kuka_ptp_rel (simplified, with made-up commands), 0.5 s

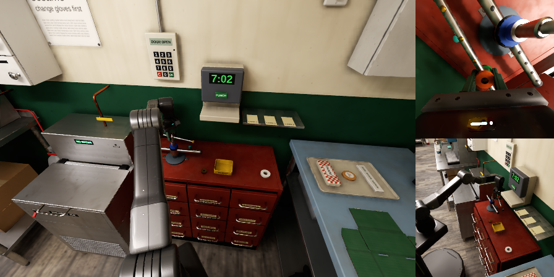R joints 18 78 22 0 81 -35, 761 -298 90, 0 0 -100, -29 96 0, 35. Torso joints 482. Base. Camera -92 -46 756, 68 -40 -62, -51 -86 0

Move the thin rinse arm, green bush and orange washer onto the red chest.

PTP_REL {A1 0.57, A2 5.59, A3 -1.10, A4 0.04, A5 -4.56, A6 1.49}
GRIP(24.7)
